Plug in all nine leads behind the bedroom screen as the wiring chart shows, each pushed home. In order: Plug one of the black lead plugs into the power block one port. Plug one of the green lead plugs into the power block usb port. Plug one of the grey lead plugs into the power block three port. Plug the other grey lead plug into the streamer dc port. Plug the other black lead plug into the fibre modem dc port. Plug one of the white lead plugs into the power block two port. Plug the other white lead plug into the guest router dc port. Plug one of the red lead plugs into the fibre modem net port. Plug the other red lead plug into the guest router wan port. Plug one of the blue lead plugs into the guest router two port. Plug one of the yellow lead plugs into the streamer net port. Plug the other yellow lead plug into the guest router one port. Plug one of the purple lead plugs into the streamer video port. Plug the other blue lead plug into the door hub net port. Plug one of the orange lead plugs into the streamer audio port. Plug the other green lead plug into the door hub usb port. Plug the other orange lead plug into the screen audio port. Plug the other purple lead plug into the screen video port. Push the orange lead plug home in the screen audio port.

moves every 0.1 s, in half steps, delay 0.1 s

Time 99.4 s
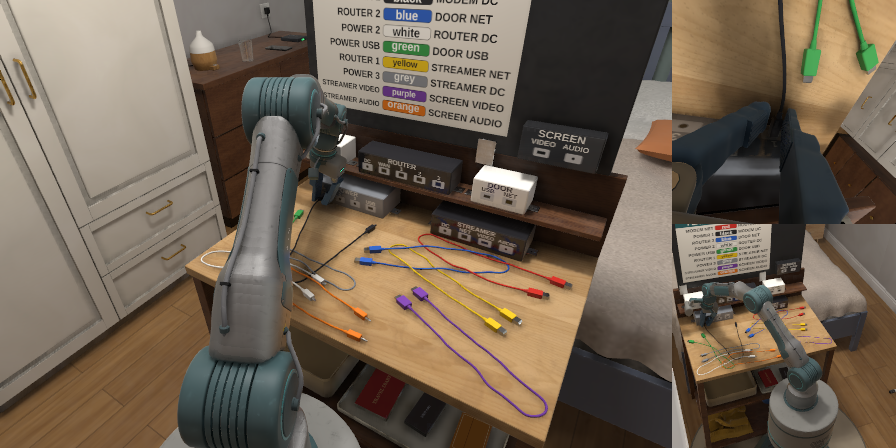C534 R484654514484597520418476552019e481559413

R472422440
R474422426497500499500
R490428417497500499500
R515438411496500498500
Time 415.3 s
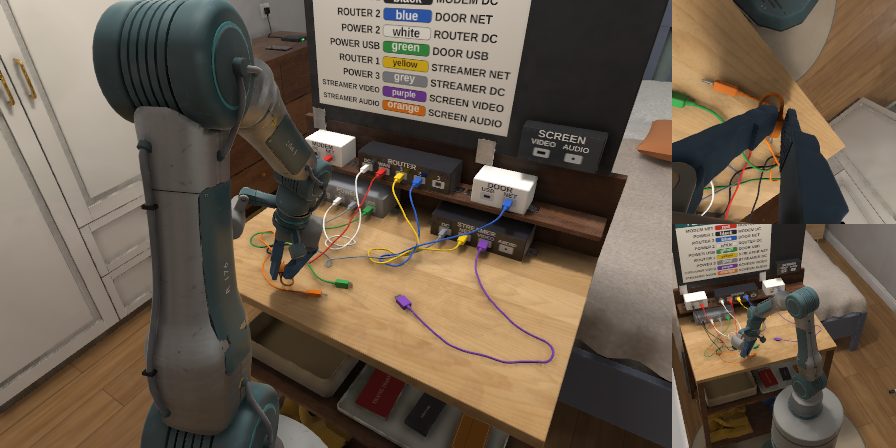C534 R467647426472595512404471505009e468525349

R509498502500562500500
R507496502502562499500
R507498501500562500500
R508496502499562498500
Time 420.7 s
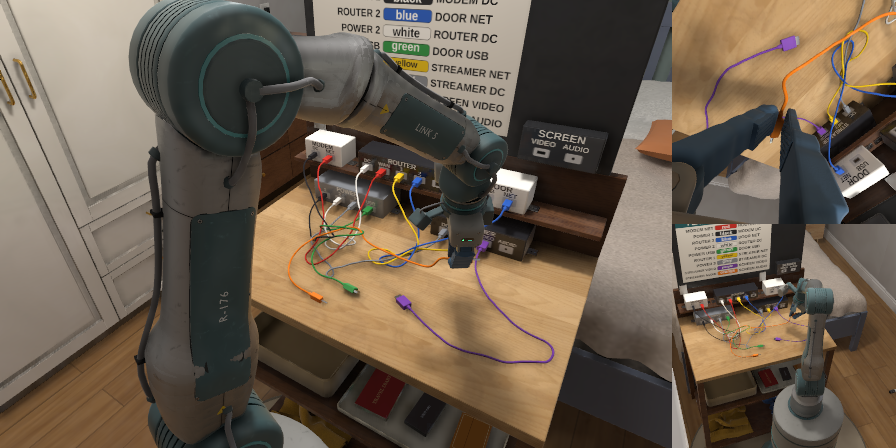C534 R555625408510595529500471596009e479524338

R538472489500438500500
R531474492500438500500
R531474493500438500500
R527474495500440500500
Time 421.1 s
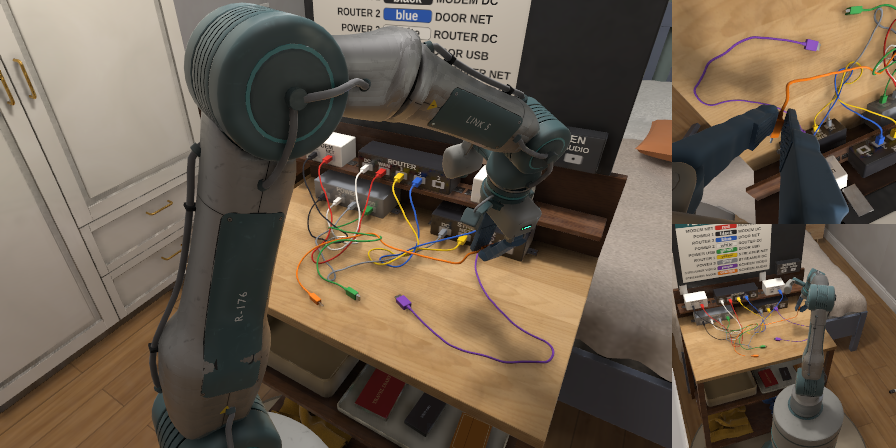C534 R563619406496595530459471587009e488526340

R523476494500446500500
R518482495501458498500
R511488496501470498500
R503494497500484500500
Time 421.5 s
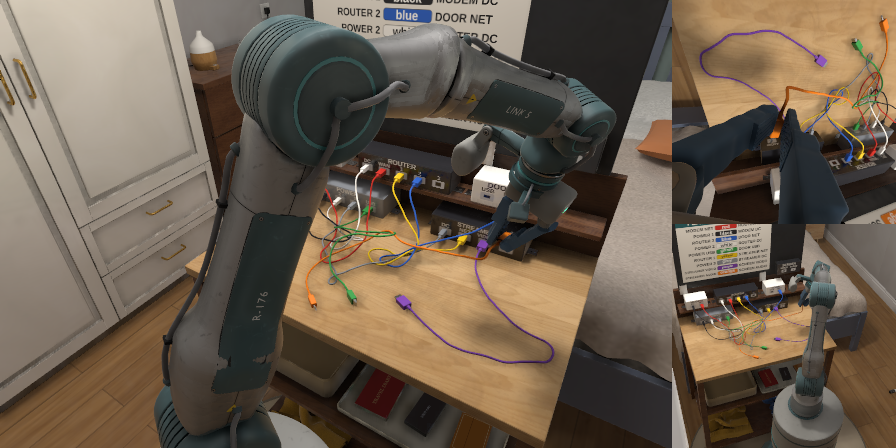C534 R568615405487595527432471567009e496529343

hold
hold
hold
hold
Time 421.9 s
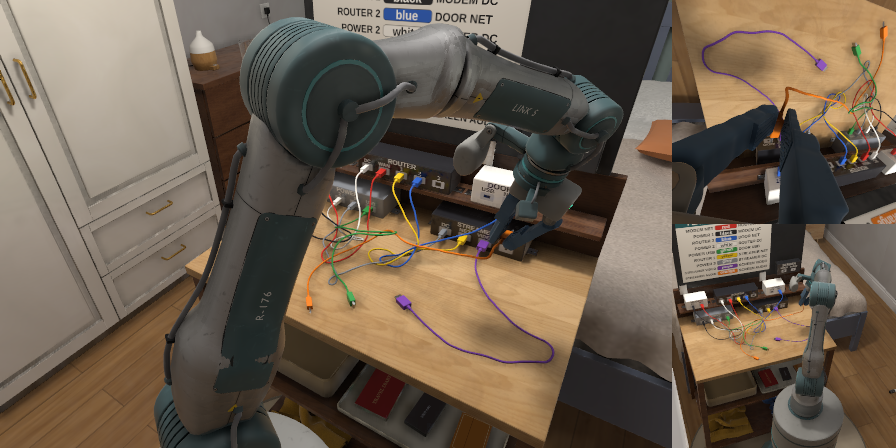C534 R569614404485595527429471564009e498530344

hold
hold
hold
hold
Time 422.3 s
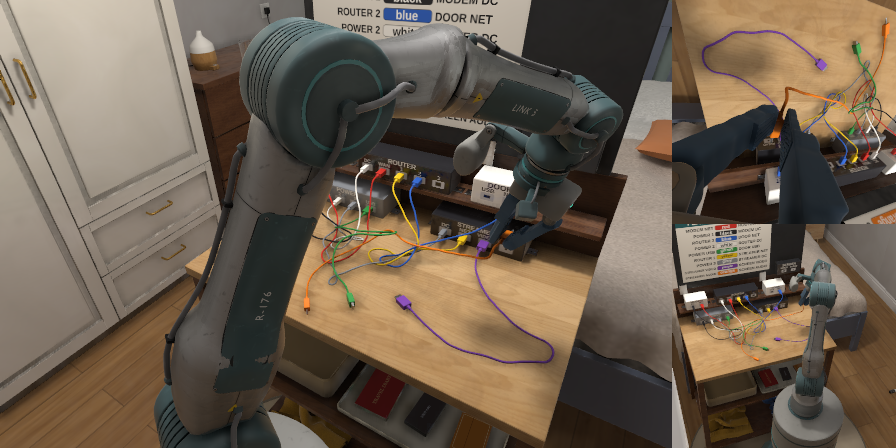C534 R569614404485595527429471564009e498530344

hold
hold
hold
hold
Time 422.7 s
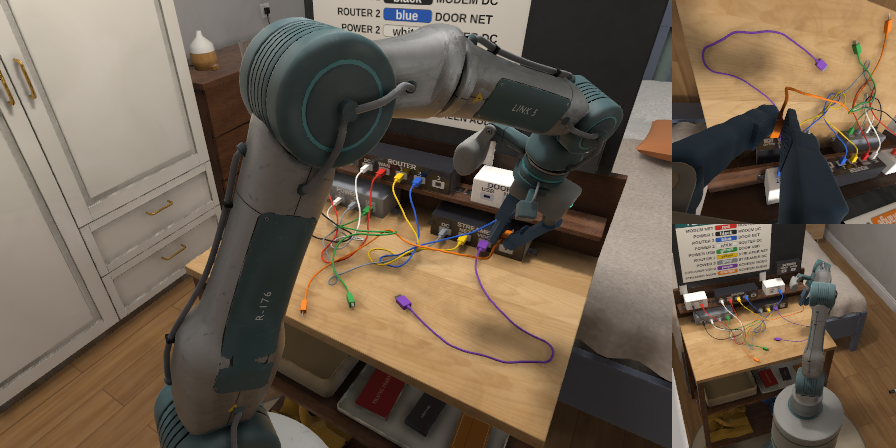C534 R569614404485595527429471564009e498530344

hold
hold
R507518521501496501500
R518536544503494503500
R529554569504490504500
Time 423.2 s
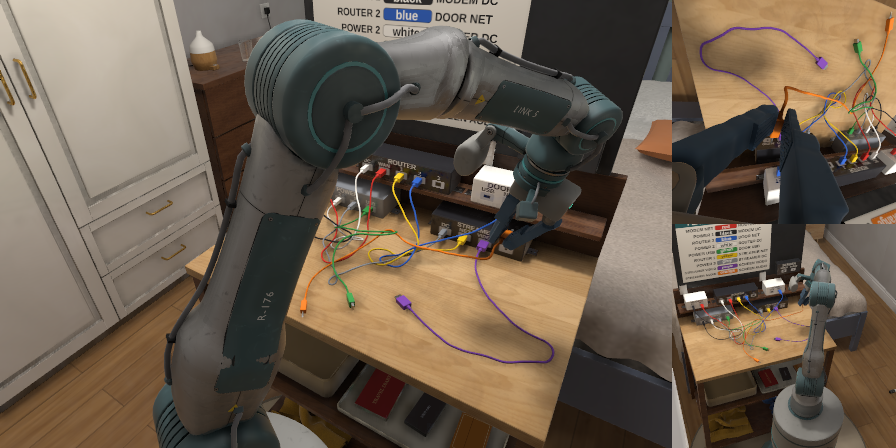C534 R570616407484595527428470563009e499531345

R532560582506488503500
R533566588505488503500
R532568588505488503500
R532568584505488503500
